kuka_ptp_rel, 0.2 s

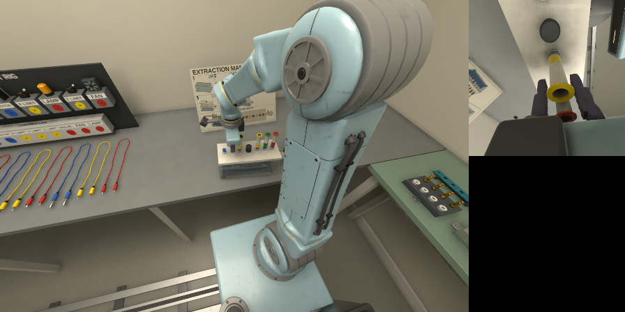R joints -8 8 3 122 -16 58 94, 421 67 163, 0 0 -100, -99 14 0, 34. Torso joints 487. Base. Head -15 52. Camera 13 165 608, 60 -16 -79, -26 -97 0

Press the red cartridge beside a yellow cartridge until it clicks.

PTP_REL {A1 -0.06, A2 0.85, A3 -0.06, A4 0.97, A5 0.58, A6 -2.17, A7 0.72}
